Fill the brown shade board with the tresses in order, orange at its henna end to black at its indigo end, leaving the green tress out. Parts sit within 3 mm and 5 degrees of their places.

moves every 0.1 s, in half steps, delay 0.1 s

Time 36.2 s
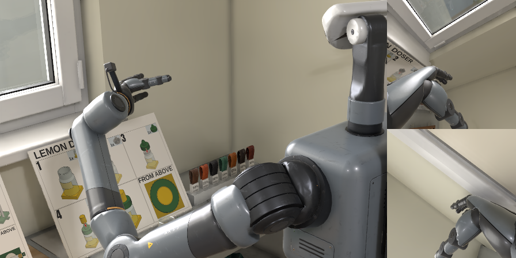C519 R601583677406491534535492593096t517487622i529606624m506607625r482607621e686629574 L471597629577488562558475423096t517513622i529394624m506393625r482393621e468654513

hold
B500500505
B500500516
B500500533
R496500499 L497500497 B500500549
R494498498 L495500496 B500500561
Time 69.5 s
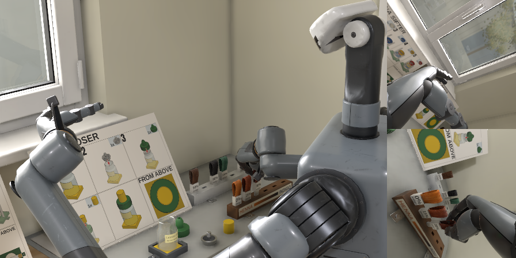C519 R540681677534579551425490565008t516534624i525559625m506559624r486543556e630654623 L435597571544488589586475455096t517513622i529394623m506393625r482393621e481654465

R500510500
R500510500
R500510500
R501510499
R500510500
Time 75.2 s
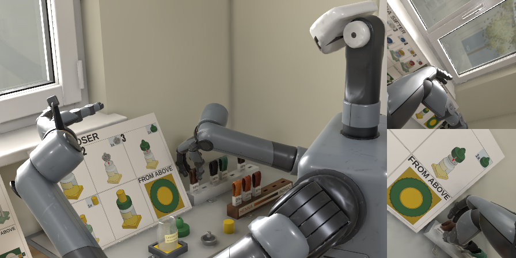C519 R493684686512598512428500569031t517523624i526571625m506571625r487540567e587660633 L435597571544488589586475455096t517513622i529394624m506393625r482393621e481654465

hold
hold
Rt500503500i500497500m500497500
Rt500505500i500495500m500495500
Rm500495500
Rt500504500i500495500m500495500
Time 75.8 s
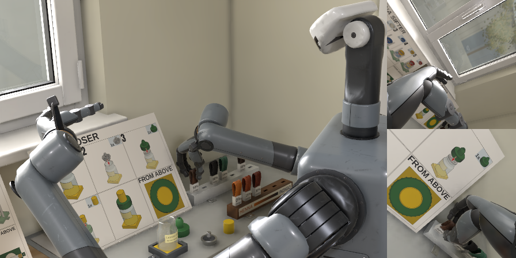C519 R493684686512598513428500569025t517526624i525567625m506567625r487540567e587660633 L435597571544488589586475455096t517513622i529394624m506393625r482393621e481654465

Rt500504500i500495500m500495500
Rt500504500i500495500m500495500
Rt500504500i500495500m500495500
Rt500504500i500495500m500495500
Rt500502500i499495500m500495500
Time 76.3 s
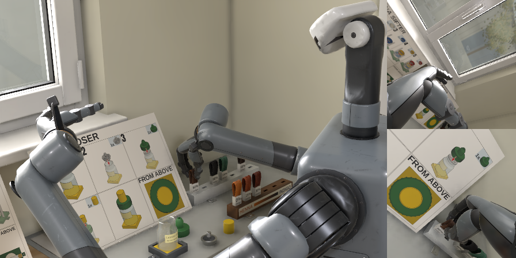C519 R493684686512598513428500569012t517531624i525560625m506560625r487540567e587660633 L435597571544488589586475455096t517513622i529394623m506393625r482393621e481654465

Rt500504499i500498499m500498499
Rt501511497i500496498m500497498r500500498
Rt502518494i499493497m500494496r500500497
R500496500t502519493i499492497m500492496
R499480499i499490497m500491496r500500497
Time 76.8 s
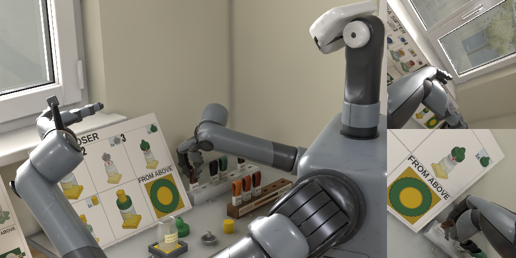C519 R493685686512598513428500569009t517533623i525559625m506558624r487540564e587660633 L435597571544488589586475455096t517513622i529394623m506393625r482393621e481654465

R505462494t501517494r500500497
R526458478r500500497
R551468466r500500497e548498498
R579482480
R598492504r500501497
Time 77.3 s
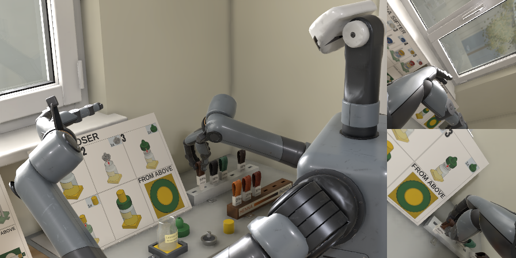C519 R501676681512598513427500569008t517534623i525559625m506558624r487540560e592660634 L434597571544488589586475455096t517513622i529394624m506393625r482393621e481654465

R604498523
R605498534
R605500537r500501499
R603500530
R597500508
